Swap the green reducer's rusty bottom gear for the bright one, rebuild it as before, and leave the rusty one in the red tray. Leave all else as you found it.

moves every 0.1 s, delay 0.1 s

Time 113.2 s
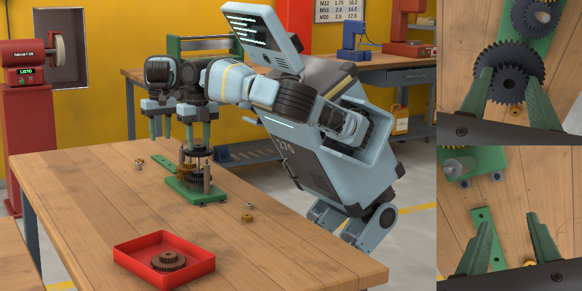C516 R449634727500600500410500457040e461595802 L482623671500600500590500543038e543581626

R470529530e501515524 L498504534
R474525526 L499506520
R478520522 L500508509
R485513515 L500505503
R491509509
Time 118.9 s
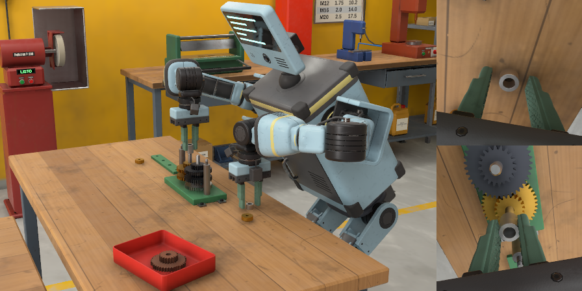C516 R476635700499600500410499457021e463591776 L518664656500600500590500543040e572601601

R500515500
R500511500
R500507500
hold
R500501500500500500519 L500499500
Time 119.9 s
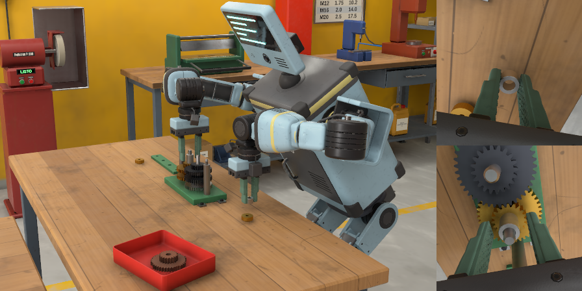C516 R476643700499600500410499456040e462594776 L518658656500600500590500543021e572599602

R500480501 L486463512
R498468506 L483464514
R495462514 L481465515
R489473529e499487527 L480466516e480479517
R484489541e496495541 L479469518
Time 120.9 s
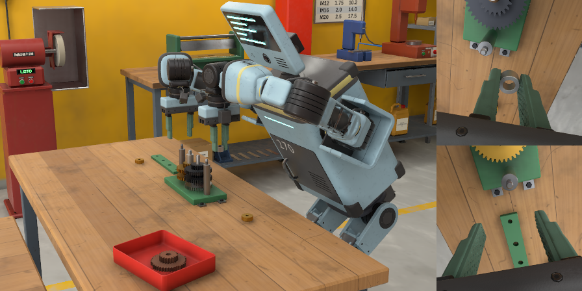C516 R466633727499600499410499457058e461593802 L496626675501600500590500543021e549581620

R484528540 L473503523e476497525
R485526540 L478505518
R486526538 L483506514
R488523532e511512532 L491508507
R490518526e510508525 L496507502
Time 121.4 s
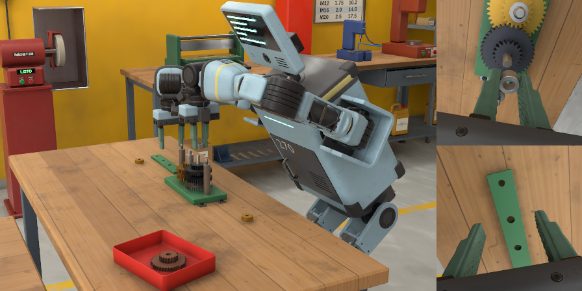C516 R458648749499600500410499457058e465603825 L483628686500600500590500543021e537581632

R493511517e507505516 L500504500
R495507511
R498504506 L500501500
hold
hold
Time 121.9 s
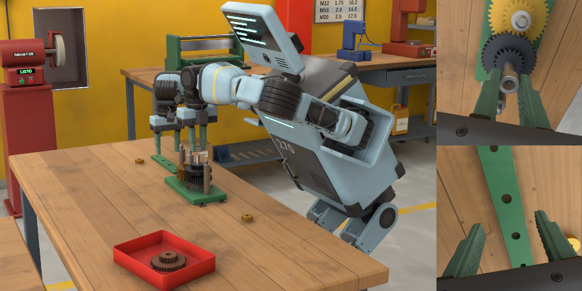C516 R455654758500600500410499456058e469606833 L482630687500600500590500543021e536582633

hold
hold
R497509504 L500502500
R495518508 L500505500
R496522507 L500507501
R498522503 L500508501
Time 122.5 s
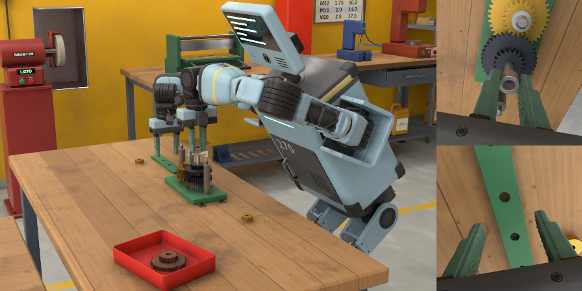C516 R454656759499600500410499456058e469608835 L482631687500600500590500543021e536582633

R500517501 L500508500
R500511500500500500460 L500508499
R500505500500500500460 L500511500
R500501500500500500460 L500514500
R500500500500500500460 L500513500
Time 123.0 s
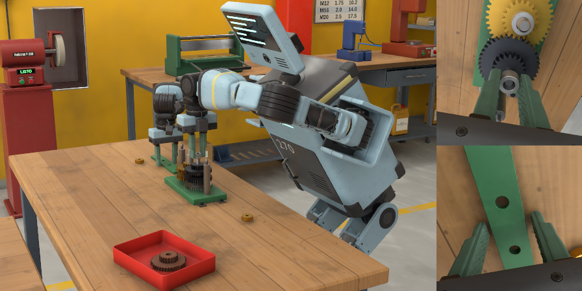C516 R453665760500600500410500456042e470611836 L481636687500600500590500543021e535585632

R500500500500500500490 L500509500
R500500500500500500490
R500498500500500500490 L500501500500500500519
R500489499
R500477498
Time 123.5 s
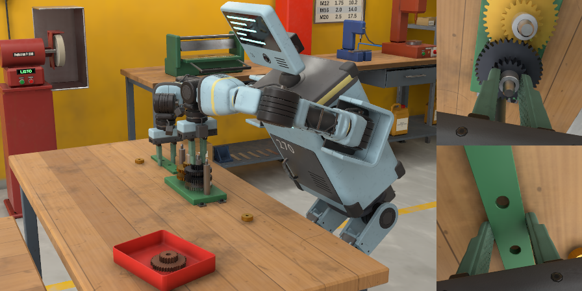C516 R453665760500600500410500456038e470611836 L482640687500600500590500543029e535586631

R503462494
R505451488e496478488 L501498500500500500510
R507447482 L501491500
R509450478 L501483499
R511454474 L503474495500497500500
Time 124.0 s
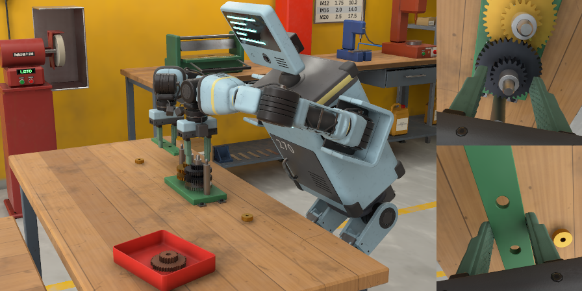C516 R455645756500600500410500457038e468603831 L482639687500600500590500543050e535586632

R513458470 L506468489500492500500e513482497
R516470462e493478462 L513473478500487500500
R518484454e493483458 L520484468500484500500
R520494450e494487453 L524495462500483500500
R520499449e497489452 L524503460500483500500
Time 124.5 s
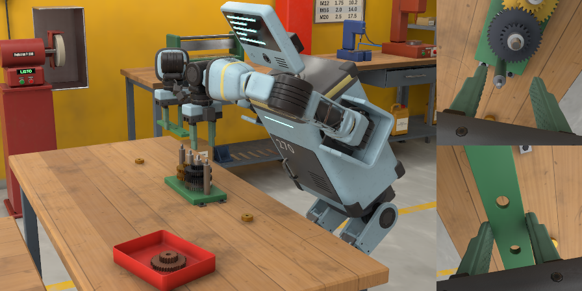C516 R462627737500600500410500457038e463592811 L487626678500600500581500558050e544579626

R520500450e500490451 L523510462499483500500
R520500450e502494451 L523516464499483500500
R520499451e505495451 L521522466500483500500
R519500452e508496452 L520526468500482500500
R516501459e509497461 L520527469500483499500
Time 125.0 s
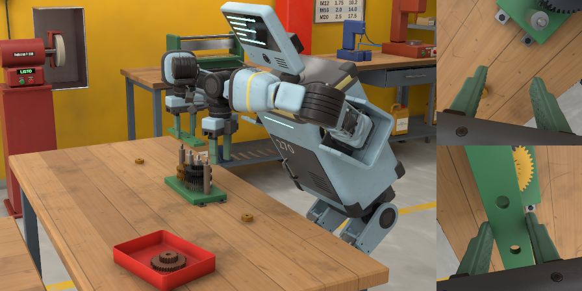C516 R473628709500600500410500457038e463587784 L499632657500600500558500581050e561583612

R513503467e509498468 L520526469500483499500
R508505480e505502481 L519525470500483500500
R504506491e502502492 L517524473499483500500
R501503498 L514521477499483500500
L512516482500483500500
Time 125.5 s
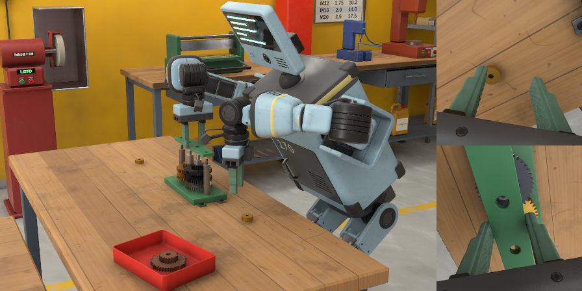C516 R479631693500600500410500457038e466588769 L509647640500600500528500596050e576591602

L509511487500482500500
R500498500 L505506492500484500500
L502503497500490500500
hold
hold
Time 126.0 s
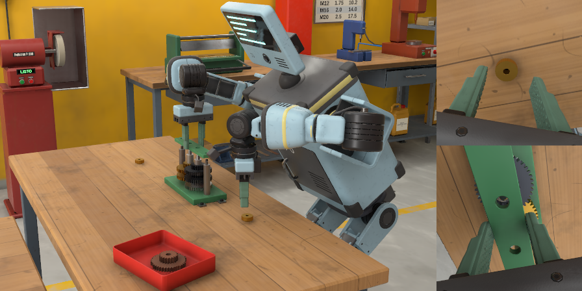C516 R479631693500600500410500457038e466588769 L513652634500600500500500600050e582595600

hold
R501501500
R501504501
R500506501
R500506500
R500504500
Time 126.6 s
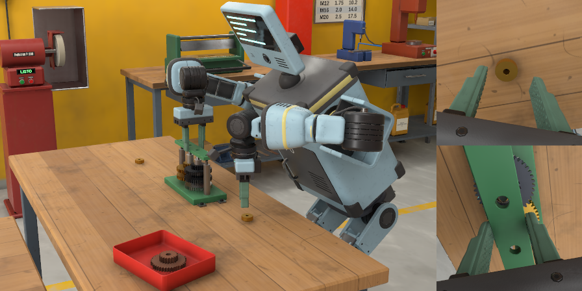C516 R479633694500600500410500456038e466589769 L513652634500600500499500600050e582595600

R500501501
R500499500
hold
R500498499
R501499499
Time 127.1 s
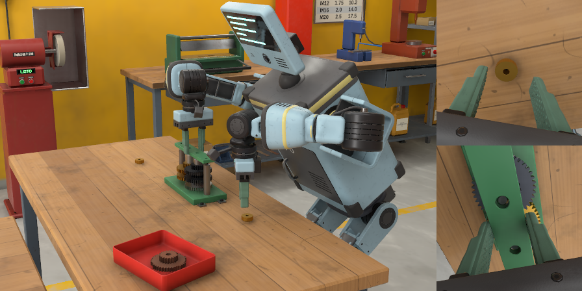C516 R479635694500600500410500456038e466590769 L513652634500600500499500600050e582595600

R502499500
R501499501
R501500501
R500501500
R500503500
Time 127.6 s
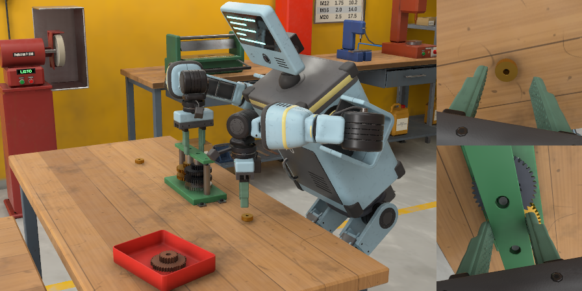C516 R479636694499600500410499457038e465590769 L513652634500600500500500600050e582595600

R500503500
R500502500
hold
hold
R500501500500500500520
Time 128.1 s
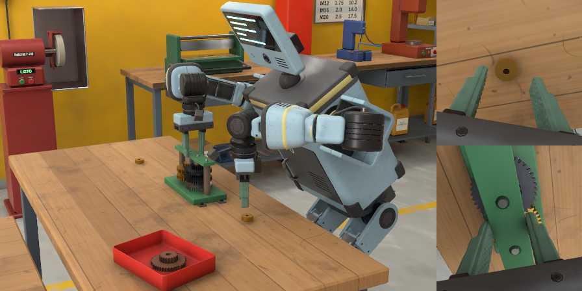C516 R479638693500600500410500456038e465591769 L513652634500600500500500600050e582595600

hold
hold
hold
R500495501500500500492
R500486501
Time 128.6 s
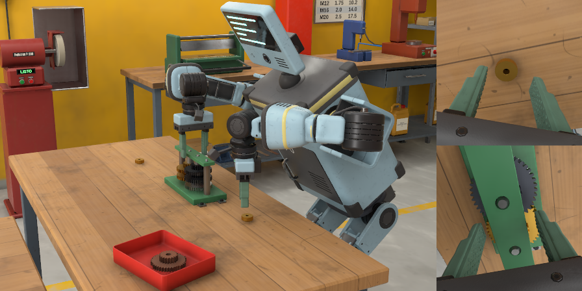C516 R479638693500600500410500456057e465591769 L513652634500600500500500600050e582595600

R496478507500498500500
R489473517500496500500
R481478529500493500500
R476488537500488500500
R473497541500485500500e491506541
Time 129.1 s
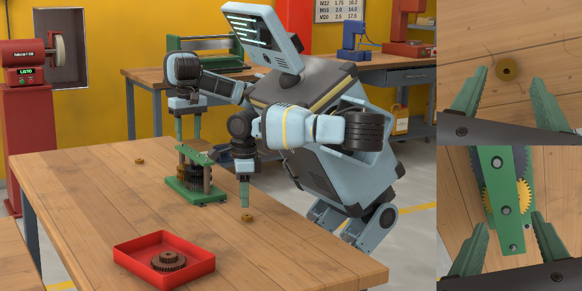C516 R473626703499600500414499449050e465587776 L513652634500600500499500600050e582595600

R473501542500484500500e493507542
R473504541501484500500e495509540
R473508541501484500500e496514540
R474514540500484500500e498515539
R475519539500485500500
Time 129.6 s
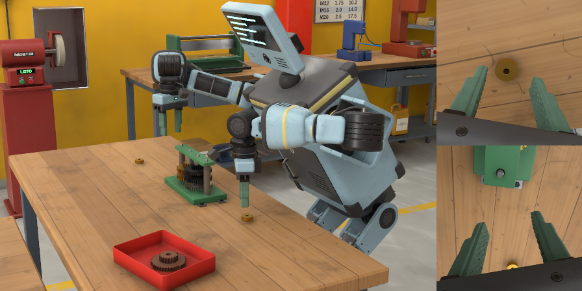C516 R460628724500600500431499427050e461592798 L513652634500600500499500600050e582595600

R476522537501485500500
R475523537501484500500
R475523537500484500500
R476523537500484500500
R476523537500484500500
